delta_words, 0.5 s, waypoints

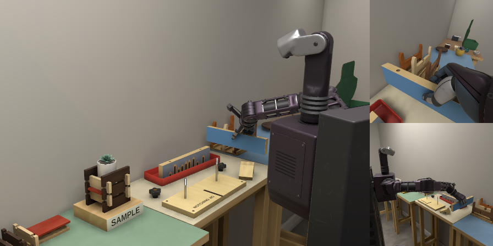R 212 531 1666, -43 84 33, 56 -4 83, 15, tips 13 22 104, 18 50 106, 3 49 105, -11 46 102, -23 47 91. Base. Camera 641, 0 28 96, 100 -1 0

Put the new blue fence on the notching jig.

R left 53 up 40 near 108 tipaway 1 ccw 31 tipleft 1 close 14t498513497i500492497m500498499r501497499l500500500 B500500500
